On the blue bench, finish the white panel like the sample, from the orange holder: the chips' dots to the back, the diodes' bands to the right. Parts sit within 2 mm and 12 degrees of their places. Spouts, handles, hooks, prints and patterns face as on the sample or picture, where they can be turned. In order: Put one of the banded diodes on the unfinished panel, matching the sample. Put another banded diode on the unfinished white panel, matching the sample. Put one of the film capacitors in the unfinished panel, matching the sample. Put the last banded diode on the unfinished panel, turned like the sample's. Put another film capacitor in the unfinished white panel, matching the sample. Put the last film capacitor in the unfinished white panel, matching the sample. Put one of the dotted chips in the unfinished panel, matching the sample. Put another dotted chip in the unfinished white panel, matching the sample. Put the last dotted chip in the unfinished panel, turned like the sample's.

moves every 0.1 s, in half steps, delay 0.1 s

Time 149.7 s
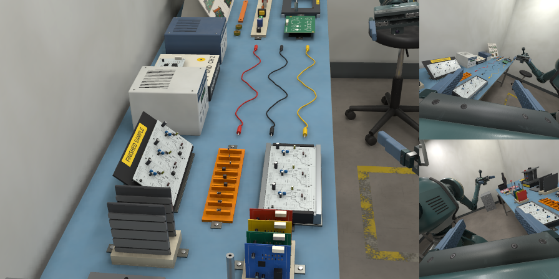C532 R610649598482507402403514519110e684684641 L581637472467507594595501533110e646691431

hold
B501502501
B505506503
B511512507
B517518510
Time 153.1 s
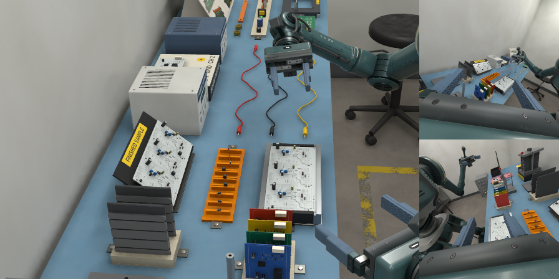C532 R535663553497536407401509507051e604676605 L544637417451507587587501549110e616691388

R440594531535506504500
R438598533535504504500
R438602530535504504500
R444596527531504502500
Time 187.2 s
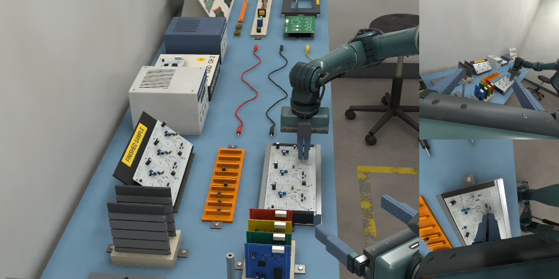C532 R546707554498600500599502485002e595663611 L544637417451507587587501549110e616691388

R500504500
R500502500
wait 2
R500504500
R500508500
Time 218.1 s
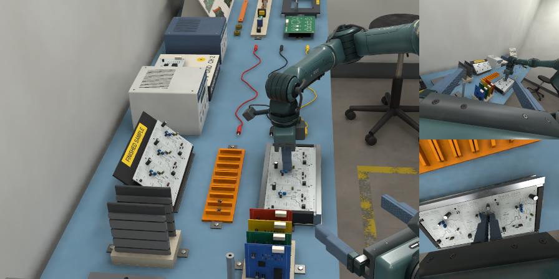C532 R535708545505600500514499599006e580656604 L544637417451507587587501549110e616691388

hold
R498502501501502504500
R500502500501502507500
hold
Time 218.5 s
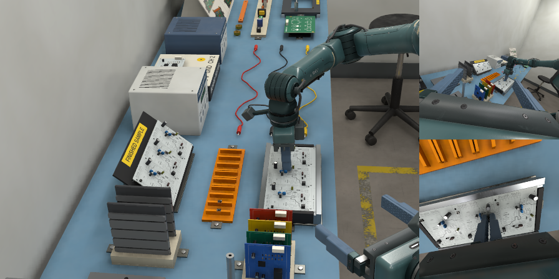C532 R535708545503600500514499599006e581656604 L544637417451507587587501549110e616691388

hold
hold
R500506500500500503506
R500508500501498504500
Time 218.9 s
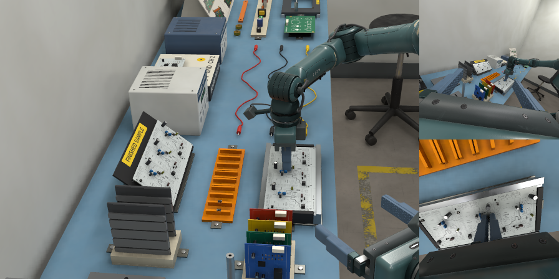C532 R535708545501600500514499599006e581656605 L544637417451507587587501549110e616691388

R500508500
R500506500
R500504500
R501500502
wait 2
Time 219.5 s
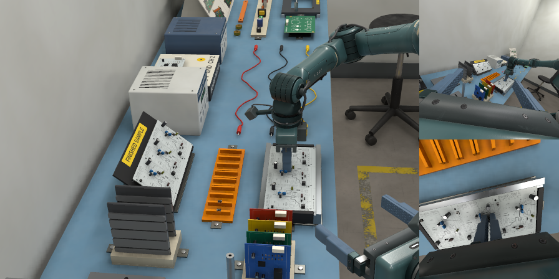C532 R535709546500600501514499599006e581656605 L544637417451507587587501549110e616691388

hold
hold
R500500500500500500510
R500500500500500500504
hold
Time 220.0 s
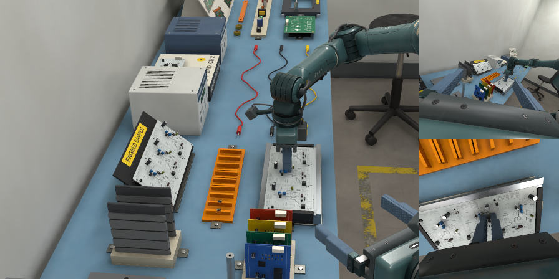C532 R535709546500600501514499599012e582656605 L544637417451507587587501549110e616691388

hold
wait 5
R500498500
R500494500
R500492500
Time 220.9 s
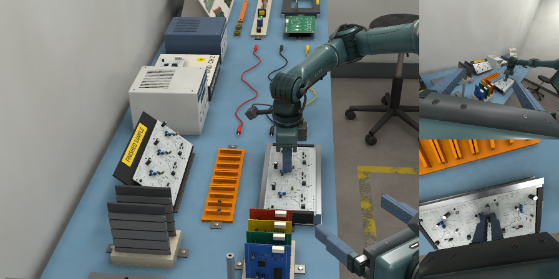C532 R535709546500600501514499599010e581656605 L544637417451507587587501549110e616691388

R498490501
R498490501
R500488500
R495480497
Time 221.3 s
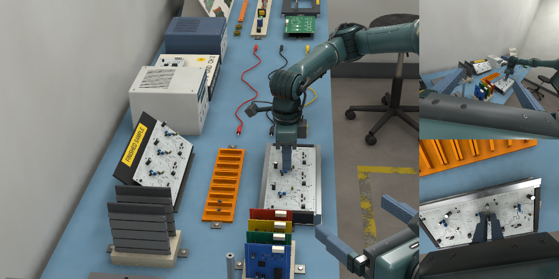C532 R535707546500600501514499599010e581656605 L544637417451507587587501549110e616691388

R485472489
R462472472
R441478456
R426488445
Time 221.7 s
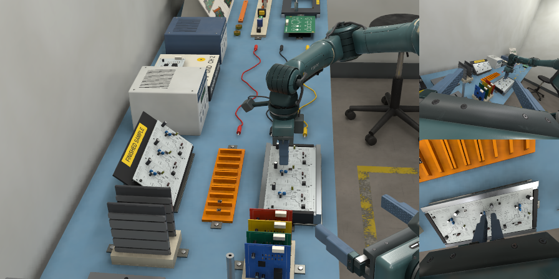C532 R530701542500600501514499599010e574655600 L544637417451507587587501549110e616691388

R422496441
R420502439
R419504441
R418508439
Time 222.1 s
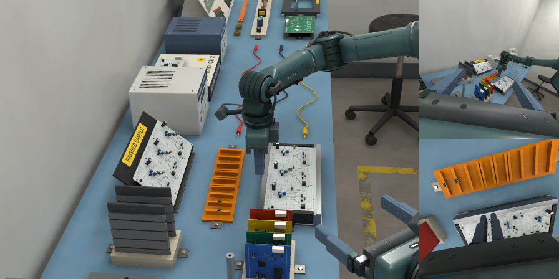C532 R514700530500600501514499599010e562654583 L544637417451507587587501549110e616691388

R419514441
R424524444
R432532450
R453534464
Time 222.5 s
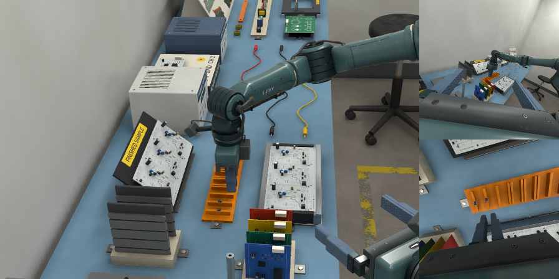C532 R498703518500600501514498599010e554652564 L544637417451507587587501549110e616691388

R473530481
R489520494
R497512500
hold
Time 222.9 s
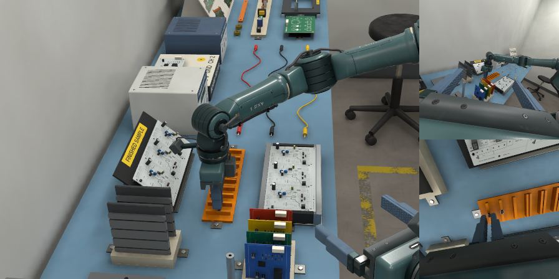C532 R493708514500600502514498599010e553653559 L544637417451507587587501549110e616691388

hold
hold
R497506500500502500503
R496510501
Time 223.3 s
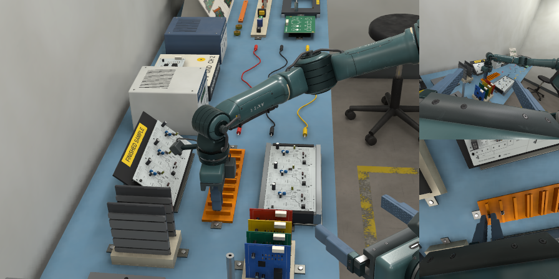C532 R492709514499600502514499599010e553653559 L544637417451507587587501549110e616691388

R496510501
R496508501
R497508500
hold
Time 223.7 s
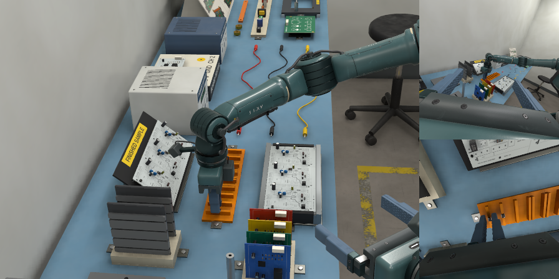C532 R492711514500600502514498599013e553653558 L544637417451507587587501549110e616691388

hold
hold
R500500500500500500497
hold
R500500500500500500497
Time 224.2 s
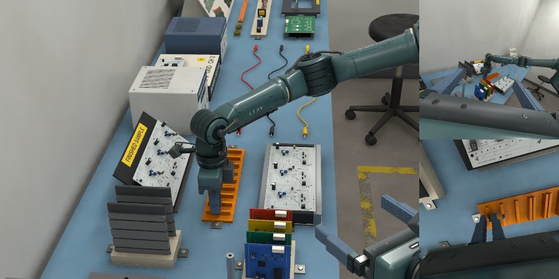C532 R492711514500600502514498599009e553653557 L544637417451507587587501549110e616691388

R500500500500500500497
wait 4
R500504500
hold
R500504500
hold
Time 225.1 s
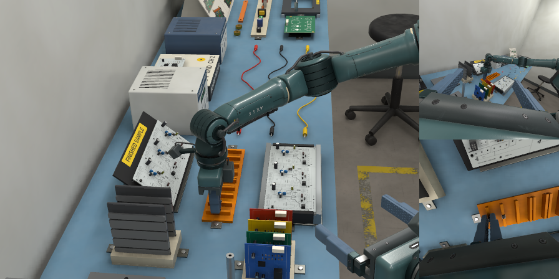C532 R491711514500600502514498599006e553653557 L544637417451507587587501549110e616691388

hold
R500502500500500500490
R500496500
R501482502
R508468503
R531456508
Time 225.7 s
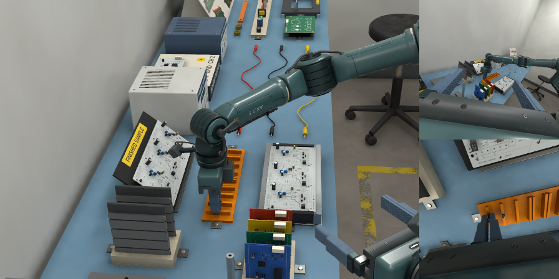C532 R492709514499600502514498599006e553652559 L544637417451507587587501549110e616691388

R556452515
R575460522
R591472524
R596486525
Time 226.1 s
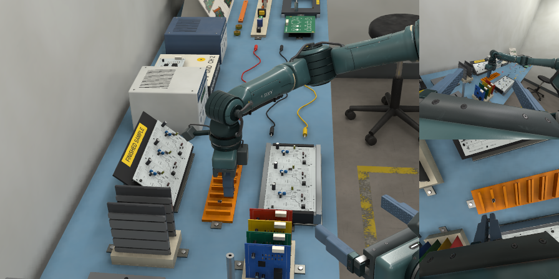C532 R502701517499600501514499599006e556652570 L544637417451507587587501549110e616691388

R597494526
R596500525
R589504523
R571510517
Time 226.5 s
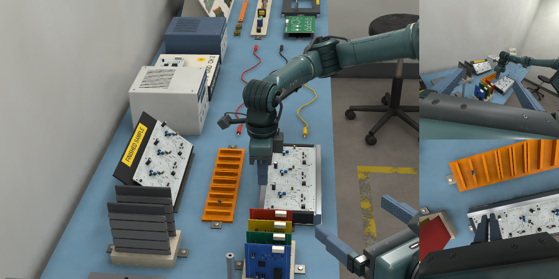C532 R524700523499600501514499599006e565656587 L544637417451507587587501549110e616691388

R546516510
R522522504
R507522502
R501518502
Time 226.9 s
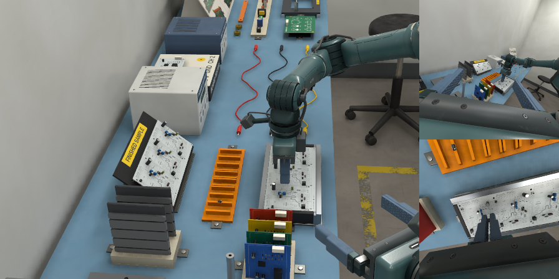C532 R532703525500600501514499599006e568658590 L544637417451507587587501549110e616691388

R500510500
hold
hold
R500500500
hold
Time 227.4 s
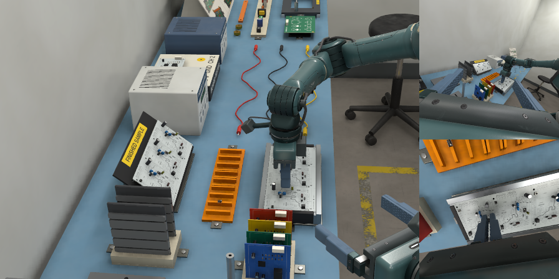C532 R532705525500600501514499599006e568659590 L544637417451507587587501549110e616691388

hold
R502506499500500497500
R503510497499498493500
R503510497498498491500
R500508500498500494500
R500508500
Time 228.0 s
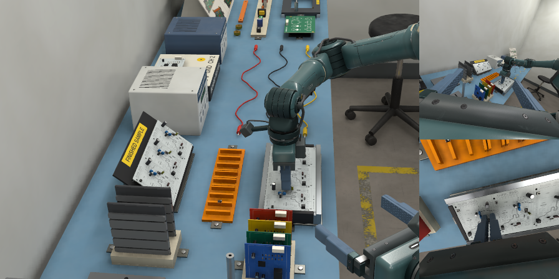C532 R532707525504600500514499599006e568659590 L544637417451507587587501549110e616691388

R499508498
hold
R500502497
R499502498
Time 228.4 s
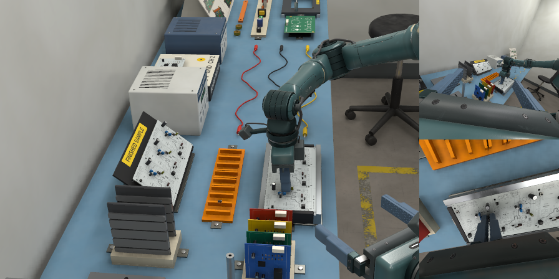C532 R532708525505600500514500599006e568660589 L544637417451507587587501549110e616691388

R497502500
R498500501501500502500
R500500500501500504500
hold
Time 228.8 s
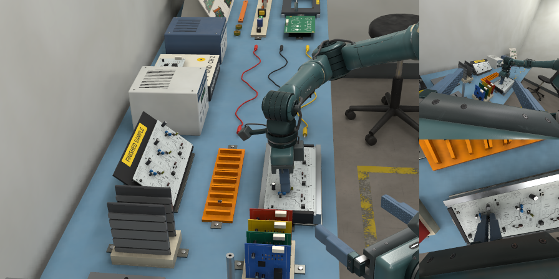C532 R532708524504600500514499599006e568660589 L544637417451507587587501549110e616691388

hold
hold
R501504502501500504506
R501508502501500507500
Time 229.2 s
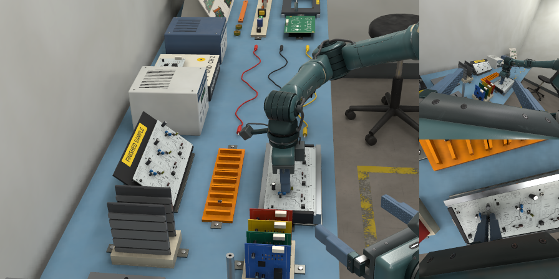C532 R532708524502600501514499599006e569660590 L544637417451507587587501549110e616691388

R502508499
hold
R500504500
R500502500
R500500500
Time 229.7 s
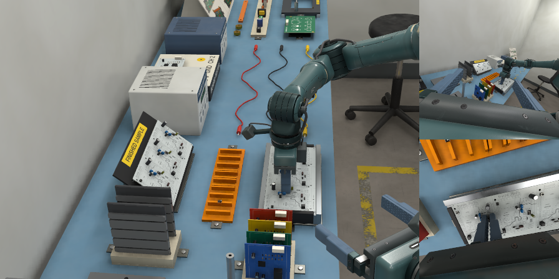C532 R532709524500600501514499599006e569660590 L544637417451507587587501549110e616691388

hold
hold
R500500500500500500510
R500500500500500500504
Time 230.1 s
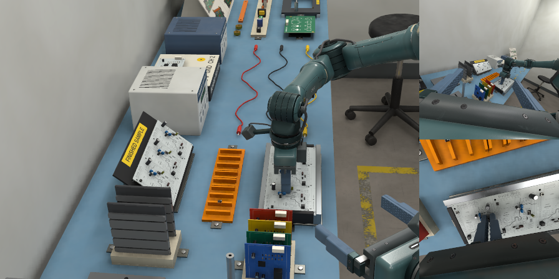C532 R532709524500600501514499599006e569660590 L544637417451507587587501549110e616691388

hold
hold
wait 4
R500498500
R500496500
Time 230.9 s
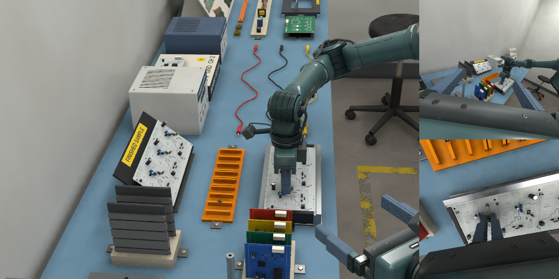C532 R532709525500600501514499599009e569660590 L544637417451507587587501549110e616691388

R500492500
R500490500
R498488501
R498486501
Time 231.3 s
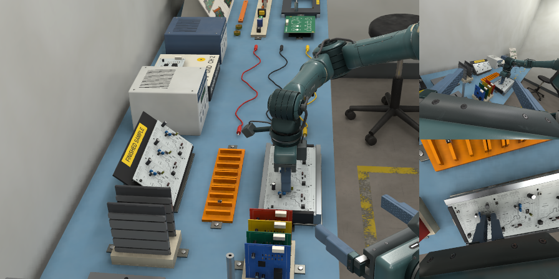C532 R532707525500600501514499599010e569660590 L544637417451507587587501549110e616691388

R490478501
R477470499
R447472494
R418482492
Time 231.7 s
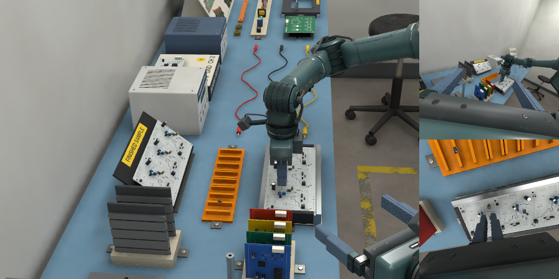C532 R529702525500600501514499599010e567658590 L544637417451507587587501549110e616691388

R401494491
R399508490
R401522491
R407532491
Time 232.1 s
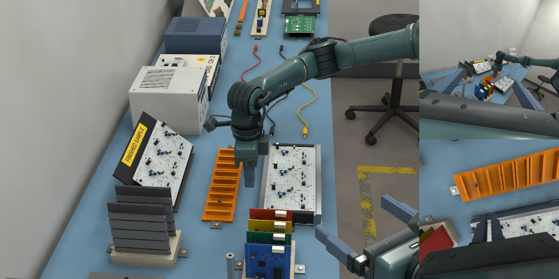C532 R506702522500600501514499599010e558654576 L544637417451507587587501549110e616691388

R434534494
R460532497
R483522499
R494514500
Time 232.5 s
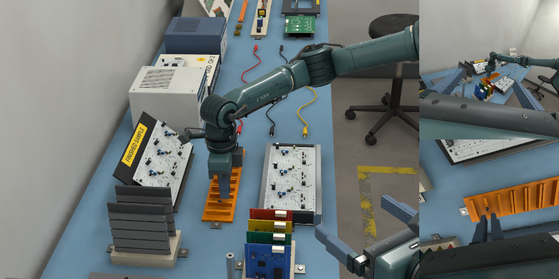C532 R497708521500600501514499599010e556654568 L544637417451507587587501549110e616691388

hold
hold
hold
R497506500501500502503
R497510500
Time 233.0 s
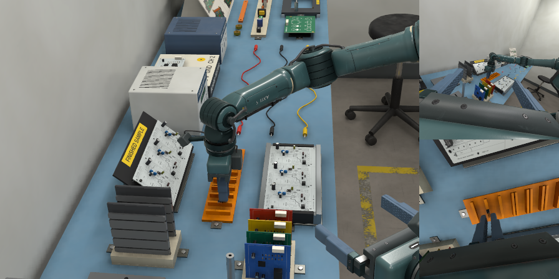C532 R496709521499600501514499599010e556654568 L544637417451507587587501549110e616691388

R497512500500500500500
R496510501
hold
R497504500
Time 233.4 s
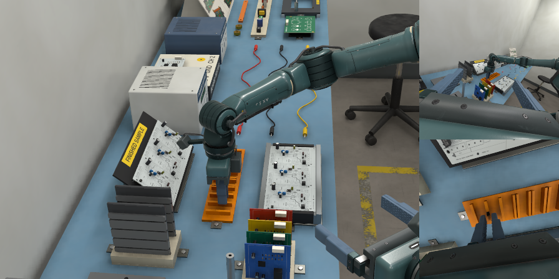C532 R496711521499600502514499599013e556655567 L544637417451507587587501549110e616691388

R500502500
hold
hold
hold
R500500500500500500497
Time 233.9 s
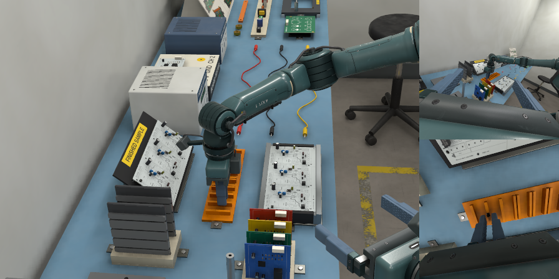C532 R496711521499600502514499599013e556655567 L544637417451507587587501549110e616691388

hold
R500500500500500500497
hold
hold
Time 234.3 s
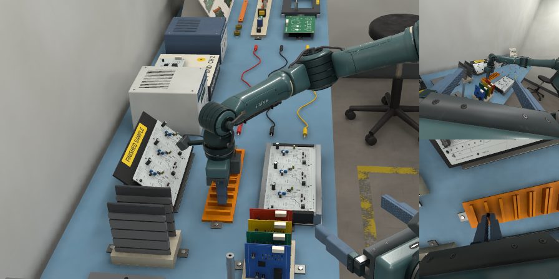C532 R495711521499600502514499599006e556655567 L544637417451507587587501549110e616691388

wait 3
R500504500
hold
R500504500
hold
hold
R500500500500500500490
R500494500
R501480502500496500500
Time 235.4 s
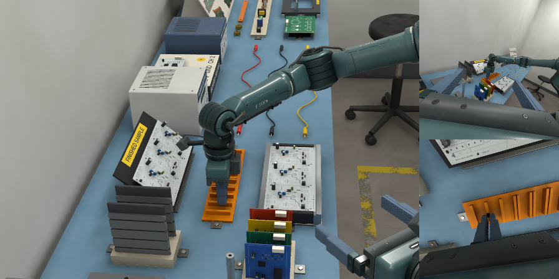C532 R495711521499600502514499599006e556655567 L544637417451507587587501549110e616691388

R505464506500488500500
R517456520498462501500
R532454533497434500500
R542464545497412500500
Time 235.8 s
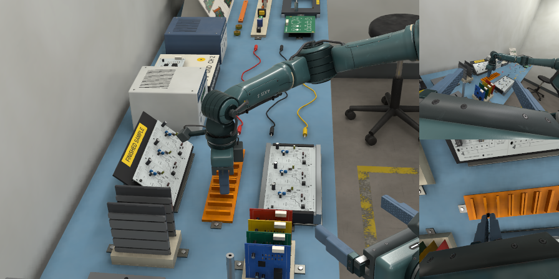C532 R499703525499600501488499599006e557651574 L544637417451507587587501549110e616691388

R546474550499400498500
R549488553499396498500
R549496553497396500500
R550500552497396500500
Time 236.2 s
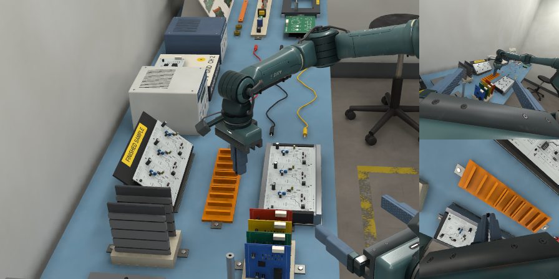C532 R509700536499600500425499566006e563649589 L544637417451507587587501549110e616691388

R550500552500394500500
R550500552500394500500
R549500553500394500500
R550500552500394500500
